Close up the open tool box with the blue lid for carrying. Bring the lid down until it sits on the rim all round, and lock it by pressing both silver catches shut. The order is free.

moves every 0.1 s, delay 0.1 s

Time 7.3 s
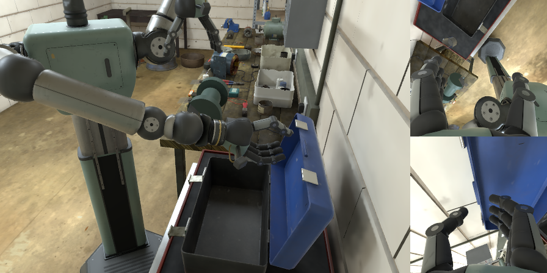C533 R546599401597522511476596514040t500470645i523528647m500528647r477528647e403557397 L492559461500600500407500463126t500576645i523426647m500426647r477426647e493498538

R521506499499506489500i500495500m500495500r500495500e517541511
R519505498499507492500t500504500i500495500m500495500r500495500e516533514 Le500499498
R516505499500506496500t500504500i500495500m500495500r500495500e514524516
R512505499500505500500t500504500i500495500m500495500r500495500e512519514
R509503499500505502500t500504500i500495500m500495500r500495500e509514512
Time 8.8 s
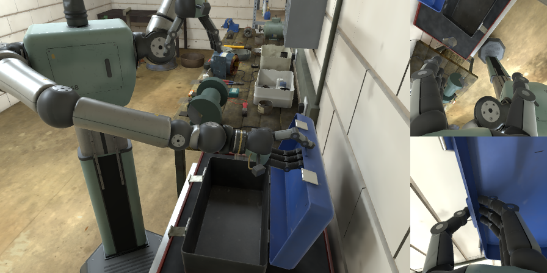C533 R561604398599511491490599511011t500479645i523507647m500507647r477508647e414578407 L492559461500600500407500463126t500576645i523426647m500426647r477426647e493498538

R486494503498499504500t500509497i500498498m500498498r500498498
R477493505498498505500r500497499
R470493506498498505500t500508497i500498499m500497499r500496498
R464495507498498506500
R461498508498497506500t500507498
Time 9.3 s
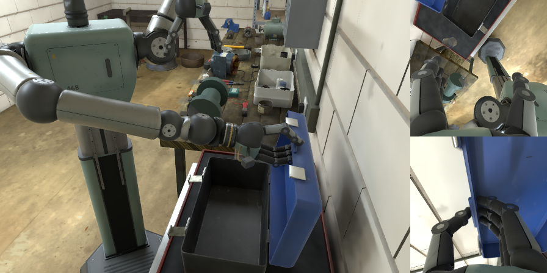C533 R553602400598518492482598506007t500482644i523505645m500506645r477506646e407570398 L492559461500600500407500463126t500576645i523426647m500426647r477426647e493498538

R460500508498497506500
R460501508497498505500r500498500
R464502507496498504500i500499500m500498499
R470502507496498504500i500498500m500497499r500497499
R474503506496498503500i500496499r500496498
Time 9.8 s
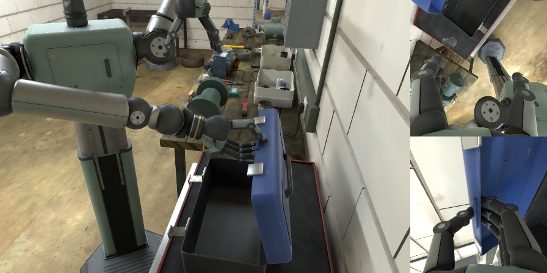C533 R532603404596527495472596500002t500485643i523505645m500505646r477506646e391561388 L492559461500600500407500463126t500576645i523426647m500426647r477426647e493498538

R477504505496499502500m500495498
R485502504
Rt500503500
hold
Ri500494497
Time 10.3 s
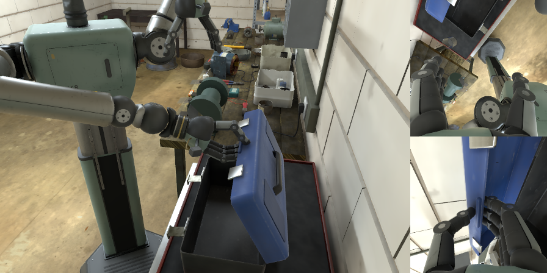C533 R523605406595531495469595494002t500486643i523506646m500506646r477506646e385558385 L492559461500600500407500463126t500576645i523426647m500426647r477426647e493498538

R498498501500499501500t500502500i500495498m500496499r500497499
R497498501501498504500t500501500i500498500m500499500r500499500
R496497502503497508500t500500499i500501500m500501500r500501500
R496497503504497511500t500499500
R497498503505498512500t500498500i500501499m500500499r500500499
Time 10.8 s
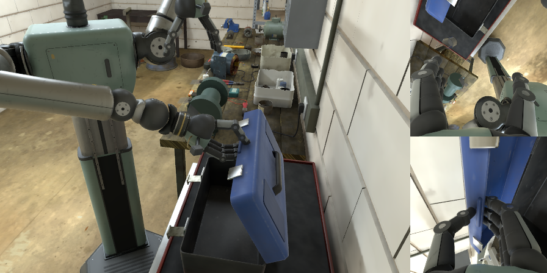C533 R523605406592538499462592496004t500486643i523508647m500508647r477508647e385556386 L492559461500600500407500463126t500576645i523426647m500426647r477426647e493498538

R497498503506499512500m500500499r500499499
R496498503506500512500t500495501i500503500m500502499r500501499
R494499503506499511500t500490501i500509500m500508499r500506498
R492501503505498509500t500484501i500517499m500515498r500512497
R486508503503497508500t500480501i500518500m500519498r500516497
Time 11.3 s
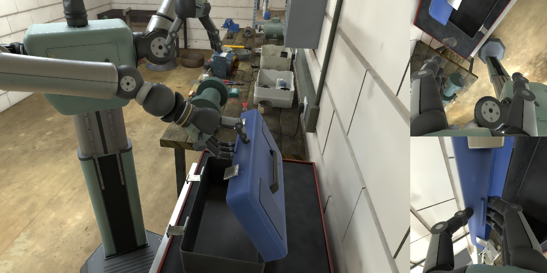C533 R521605407582556505443582504018t500479644i523514646m500515647r477516648e388549389 L492559461500600500407500463126t500576645i523426647m500426647r477426647e493498538

R480516504503495507500t500478500i500515500m500520498r500518497
R475524505502494505500t500478499i500511500m500513500r500514499
R474531505502494504500t500480498i500510500m500508501r500510501
R477534505501494503500t500483498i500510500m500507501r500507501
R481534505500494501500t500486498i500511500m500508501r500508501
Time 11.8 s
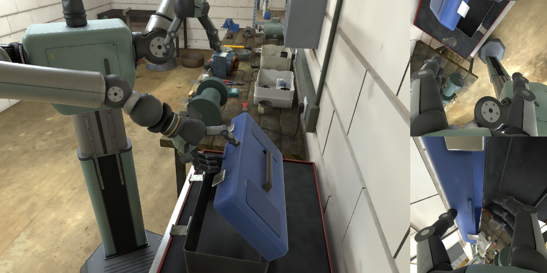C533 R510616409576563515436577502072t500447643i523534646m500536646r477537645e383551386 L491559461500600500407500463126t500576645i523426647m500426647r477426647e493498538

R484530505500495500500t500487499i500511500m500510500r500509501
R484526504500495500500t500498501m500507500
R484520504499495498500t500508502
R483518504499495496500t500512503
R484517504499495494500t500511502
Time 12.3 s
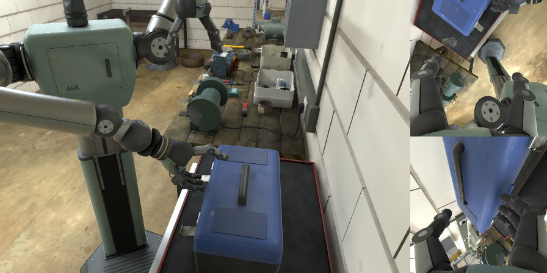C533 R501632412576561523438578495086t500443644i523548646m500546646r477546647e375562381 L492559461500600500407500463126t500576645i523426647m500426647r477426647e493498538

R486514503499495492500t500508501
R491508502499497495500
Rt500503500
hold
hold
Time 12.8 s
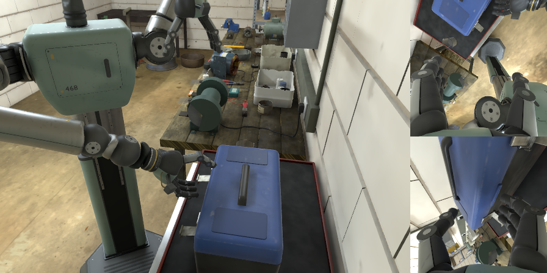C533 R497636412579556526444583491079t500450645i523547646m500547646r477547647e371567379 L492559461500600500407500463126t500576645i523426647m500426647r477426647e493498538

hold
hold
R492514509500495499500e499508499
R486527518501491498500e498518499
R486531522501490497500e499522500
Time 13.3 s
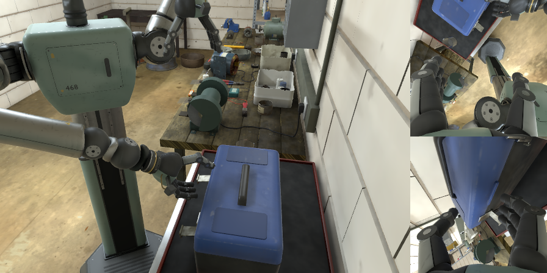C533 R495640415578556530445583488078t500451645i523547646m500547646r477547647e371568379 L492559461500600500407500463126t500576645i523426647m500426647r477426647e493498538

R489529522501491496500 Le500501498
R493528522500492495500
R496528522500493494500
R500521521500494493500
R503518523501495493500
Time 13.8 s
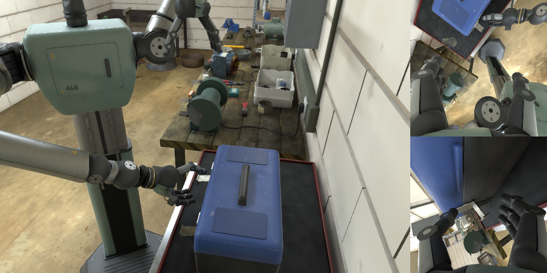C533 R492656427577548542455588481078t500451645i523547646m500547646r477547647e371582379 L492559461500600500407500463126t500576645i523426647m500426647r477426647e493498538

R506509527503495493500
R507503529504496494500
R508500528504497496500e512511507
R507497523503497497500
R504490514504498501500
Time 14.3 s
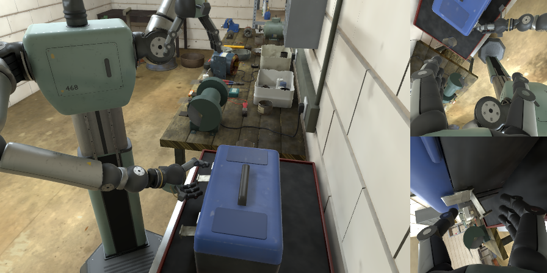C533 R496659441578537550466593484078t500451645i523547646m500547646r477547647e376593383 L492559461500600500407500463126t500576645i523426647m500426647r477426647e493498538

R502482506505500504500
R501476503506501507500
R501474502506502509500
R502476502505502510500
R504482501504503511500
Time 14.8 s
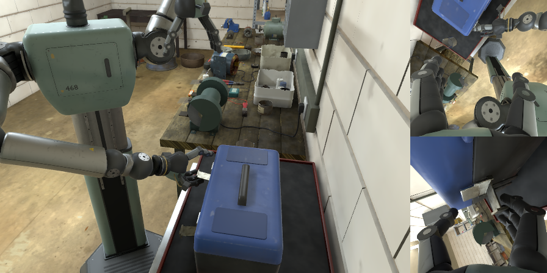C533 R498649444574541553456589493080t500451645i523547646m500549646r477547647e378588383 L492559461500600500407500463126t500576645i523426647m500426647r477426647e493498538

R506486500502503511500m500498501
R506489499501503511500
R505491498500504511500
R505492499499505512500m500498500
R506493499498507514500
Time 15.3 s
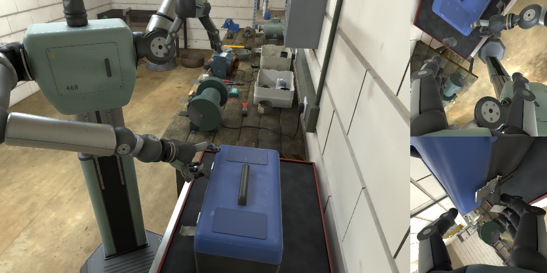C533 R501643443567555550437578499079t500451645i523547646m500547647r477547647e384577384 L492559461500600500407500463126t500576645i523426647m500426647r477426647e493498538

R506494500496508515500
R507493500495509515500
R507494500494510514500
R506495501494511514500
R505495501494510513500
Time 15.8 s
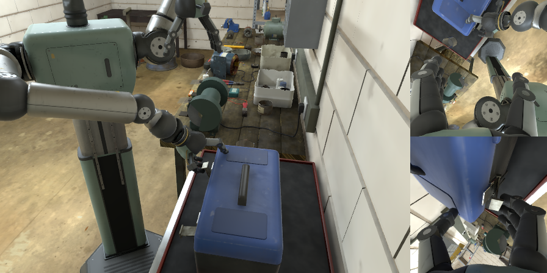C533 R505641443556575535419558506078t500451645i523547646m500547647r477547647e396564390 L492559461500600500407500463126t500576645i523426647m500426647r477426647e493498538

R505495500495509512500
R503497500495508510500m500500499
R502497501496505507500m500501500
R501499501498503504500m500501500
R499505500499502502500
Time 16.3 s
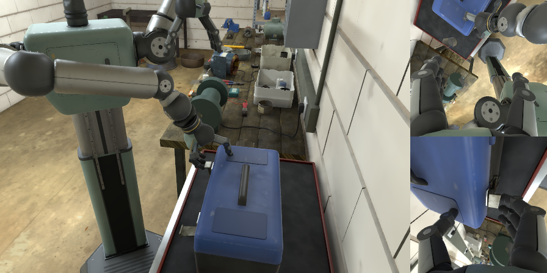C533 R508640442545587521411543514079t500451645i523547646m500547647r477547647e407556401 L492559461500600500407500463126t500576645i523426647m500426647r477426647e493498538

R497510500
R496510500
Rt500504501
hold
Rt500507501
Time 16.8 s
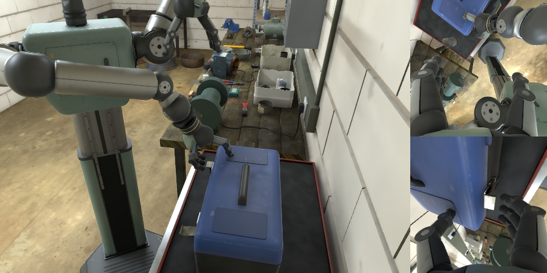C533 R507642443546586519412544515083t500446644i523547646m500547647r477547647e408557401 L491559461500600500407500463126t500576645i523426647m500426647r477426647e493498537

R499505500t500508502
R499497500t500509502e504492506
R500490499t500510502e503489506
R499491496t500509501
R496497494t500504500
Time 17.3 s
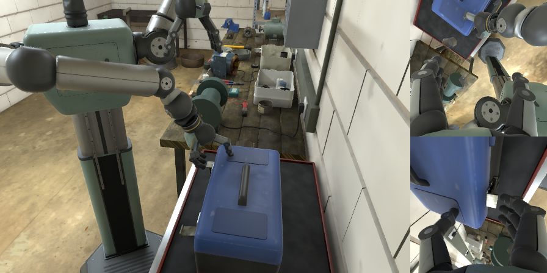C533 R508639442545587520411543515076t500453646i523547646m500547647r477547647e408554402 L492560461500600500407500463126t500576645i523426647m500426647r477426647e493498537

R495507495t500498499
R495514499t500496499
R496512500t500497499
R498509500
hold
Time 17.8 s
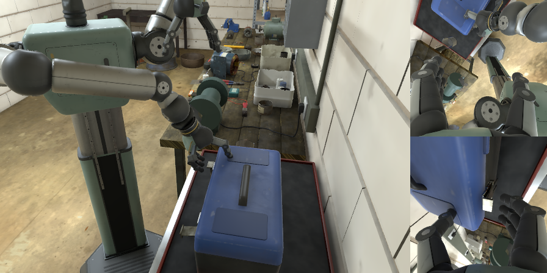C533 R507641440546587520411544514082t500447644i523547646m500547647r477547647e407555400 L491559461500600499407500463126t500576645i523426647m500426647r477426647e493498537

Rt500505501
Ri500495500m500495500
R498506500i500485500m500484500
Rt500504501i500485501
Ri500481497m500481497
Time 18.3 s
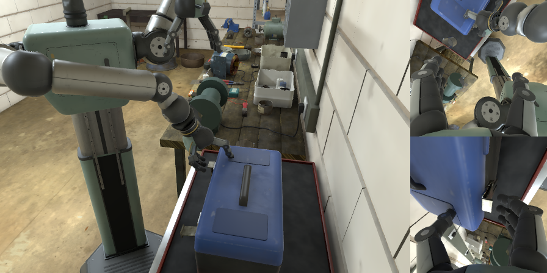C533 R507642440547586520412544514074t500446644i523539646m500538647r477547647e407556400 L491559461500600500407500463126t500576645i523426647m500426647r477426647e493498537

Rt500516501i500482496m500482496
Rt500526501i500482495m500482495
Ri500482495m500482495
Ri500482495
Rm500483495
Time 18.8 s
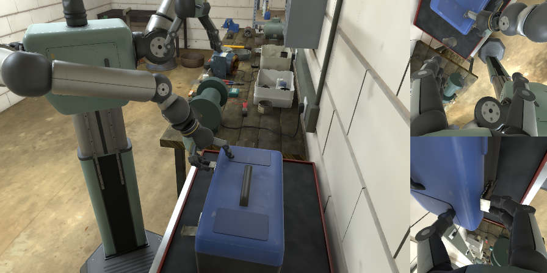C533 R507642440547586520412545515063t500446644i523528646m500526645r477547647e406556400 L492559461500600500407500463126t500576645i523426647m500426647r477426647e493498537

hold
hold
Rt500501500i500509500m500507500
Ri500517501m500517501
Rt500501500i500519501m500519502
Ri500518500m500519501
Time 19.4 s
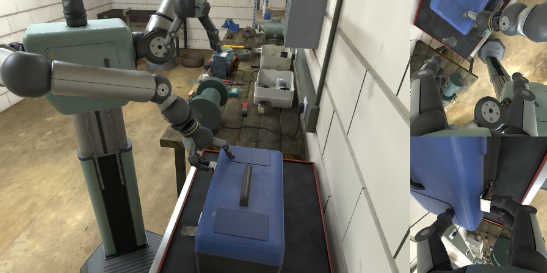C533 R507642440547586520412545515071t500444644i523534646m500532645r477547647e406556400 L492559461500600500407500463126t500576645i523426647m500426647r477426647e493498537

Ri500509499m500511499
Ri500502499m500503498
Ri500498500m500499499
Ri500498500
Rm500499500
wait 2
Rt500507501i500484500m500486501
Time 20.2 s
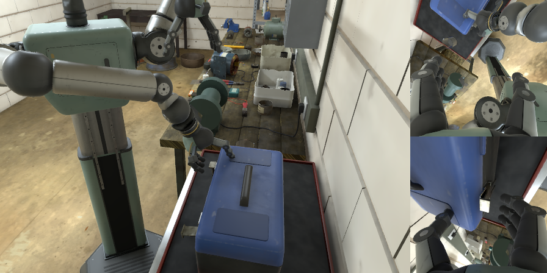C533 R507642440546586520411544514087t500442644i523548646m500547645r477547647e407556400 L492559461500600500407500463126t500576645i523426647m500426647r477426647e493498537

Ri500489502m500491503
Ri500481498m500481498
Rt500511501i500481497m500481497
Rt500528501i500482496m500481496
Rt500525503i500482495m500482495
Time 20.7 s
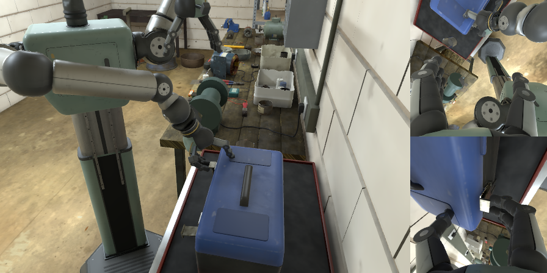C533 R507642440546586520411544514066t500443644i523528646m500526645r477547647e407556400 L492559461500600500407500463126t500576645i523426647m500426647r477426647e493498537

Rt500526502i500482495m500483494
Rm500483494
hold
Rm500486496
Ri500484495m500487496
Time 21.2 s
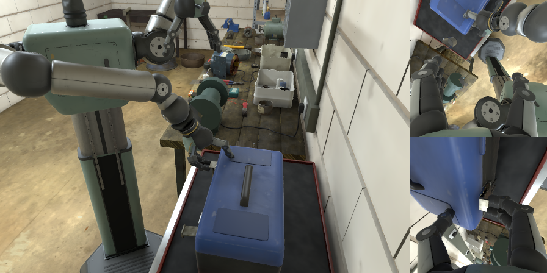C533 R507642440547586520412545515061t500444645i523526646m500522643r477547647e406556400 L491559461500600500407500463126t500576645i523426647m500426647r477426647e493498537

Rm500488497
R498507500
R496513501
R494520501
R493523501
R494523501
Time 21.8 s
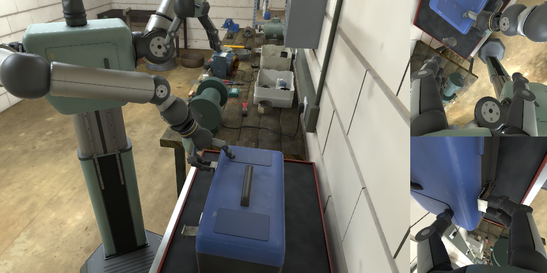C533 R507643440549585520413547515062t500441644i523523645m500520643r477547647e406557399 L491559461500600499407500463126t500576645i523426647m500426647r477426647e493498537

R495522500i500488496
R497519500i500488495
R501512499500499507500i500488495
R504505499500499506500i500487495
R505501499
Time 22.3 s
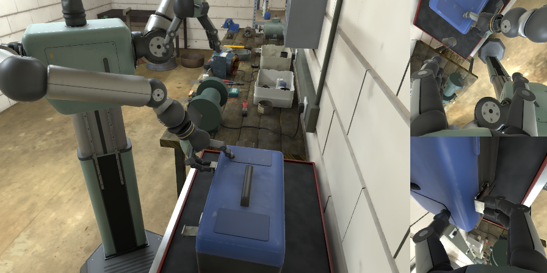C533 R506644441551584519414548515062t500437644i523518643m500516642r477547647e405558398 L491559461500600499407500463126t500576645i523426647m500426647r477426647e493498537

R503499500499499505500
R500499501
hold
hold
hold
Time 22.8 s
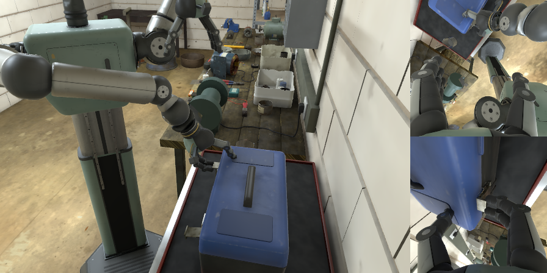C533 R509642440549585519413547514058t500442645i523521645m500518643r477547647e406557399 L492559461500600500407500463126t500576645i523426647m500426647r477426647e493498537

Rm500491497
Rm500489496
R497503502t500520501i500487495m500491497
R495505502t500507501i500495499m500497499
R493506503t500499500i500501500m500501500
R490507503r500501500
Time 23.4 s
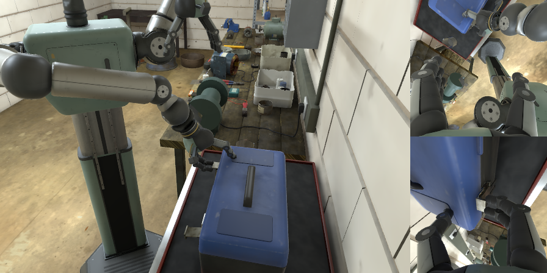C533 R508642440549585519413547514060t500440645i523521645m500518643r477547647e406557399 L492559461500600500407500463126t500576645i523426647m500426647r477426647e493498538

R487506503i500502500m500502500r500502500
R485505504t500504501i500502500m500503500
R484504504t500504501i500504500m500504500r500504500
R486504503t500506502i500508501m500509502r500505500
R489503502t500510503i500512501m500514503r500503500
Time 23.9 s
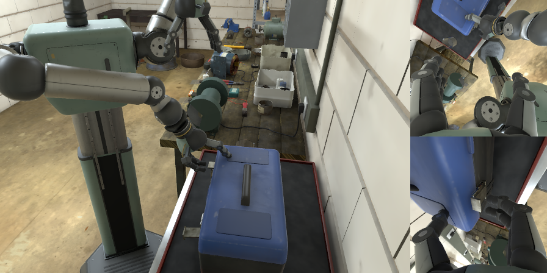C533 R502643441548586519412546514071t500433643i523524645m500521643r477550647e403557397 L492559461500600500407500463126t500576645i523426647m500426647r477426647e493498538

R492503502t500513503i500513501m500516503r500501500
Rt500515503i500513501m500516502r500499500
Rt500517502i500513500m500514501r500498500
Rt500518502r500497500
Rt500518502i500506500r500497500
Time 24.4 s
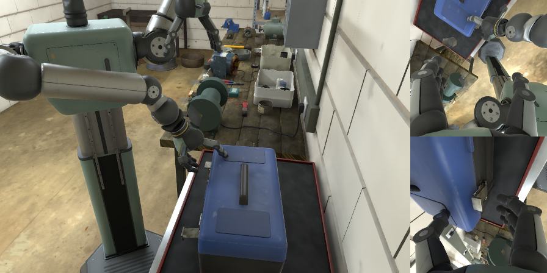C533 R501643441548585519413546514090t500437644i523544647m500545647r477550647e402556396 L492559461500600500407500463126t500576645i523426647m500426647r477426647e493498537

Rt500517502r500497500
hold
R497501501t500516503m500501500
R498494501
R497493501502497502500
R495496501505490500500
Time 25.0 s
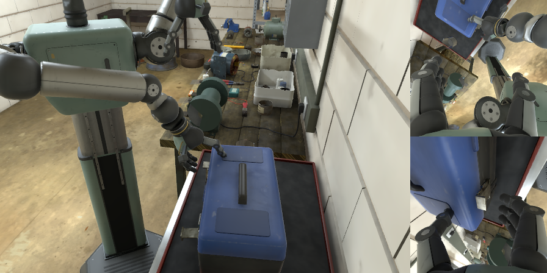C533 R501641441548586519412546514085t500444645i523547647m500546647r477547647e402555396 L492559461500600500407500463126t500576645i523426647m500426647r477426647e493498537

R491500500507485497500t500505501
R488502499507485495500t500501501
R486503497505486493500t500498500
R485503495504487492500t500497500
R484506489503488490500t500496500
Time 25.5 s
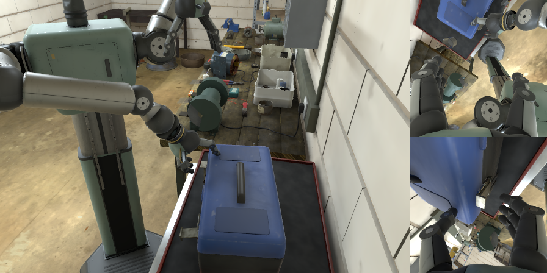C533 R497641441547580538414551498081t500448647i523547647m500547647r477547647e394560390 L492559461500600500407500463126t500576645i523426647m500426647r477426647e493498538

R483513479502488487500t500495499
R483519468502489485500t500496499
R484523459502491484500t500498499
R488526455500495484500t500503499
R493527460499498486500
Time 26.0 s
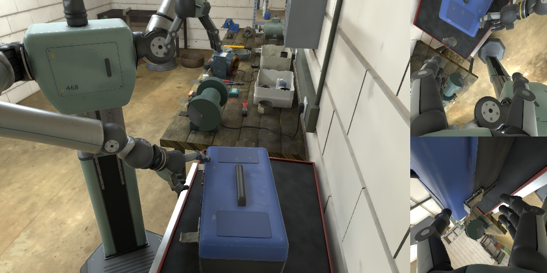C533 R489647428556564553433572484094t500435644i523547647m500547647r477547647e377571381 L492559462500600499407500463126t500576645i523426647m500426647r477426647e493498538

R496527466498500489500t500513502
R498528467497503491500t500519505e491522500
R499527468497504492500t500526507
R499524467497505493500t500533509
R498522466498505493500t500540510
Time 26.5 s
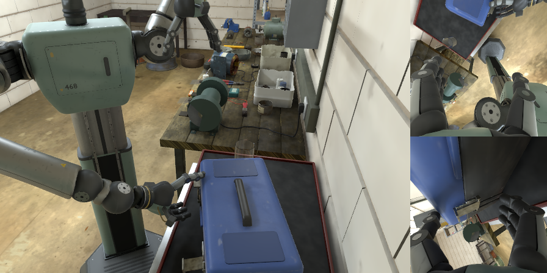C533 R489655410572547551457588480112t500417637i523547647m500547647r477547647e368583379 L491559462500600499407500463126t500576645i523426647m500426647r477426647e494498538

R498515462499506492500t500539508
R499501468500505490500t500513502
R497498473499505491500t500497499
R497493481500503495500
R499485488503501502500
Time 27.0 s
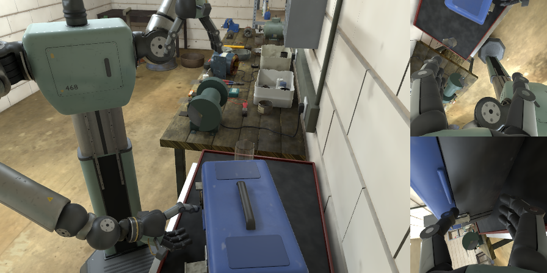C533 R488661391583535544470594482078t500451646i523547647m500547647r477547647e363594380 L492560460500600500407500463126t500576645i523426647m500426647r477426647e494498538

R501478492506501508500t500499499
R502474494507501512500
R502476496506501514500t500502500
R504479498504502513500t500502500
R504484500502502513500t500503500
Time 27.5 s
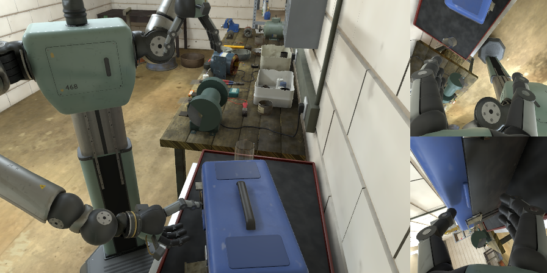C533 R489649386577544546454589492082t500447645i523547647m500547647r477547647e366582378 L492559461500600500407500463126t500576645i523426647m500426647r477426647e494498538

R505487501501502513500t500503500
R506489501500502513500t500503500
R506492500499503512500
R506494500497504513500
R505495500496505513500
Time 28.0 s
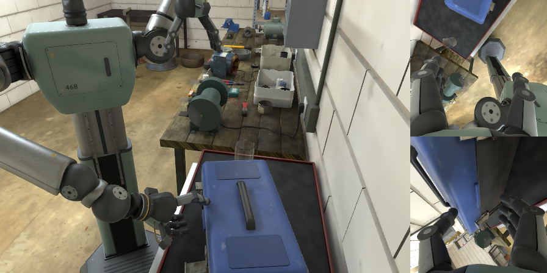C533 R492644386568559543436577495079t500451645i523547647m500547647r477547647e373572379 L492559461500600500407500463126t500576645i523426647m500426647r477426647e494498538

R505495500496506513500
R505495501495508513500
R505495501494508513500
R505496501493508513500
R506497501493508513500
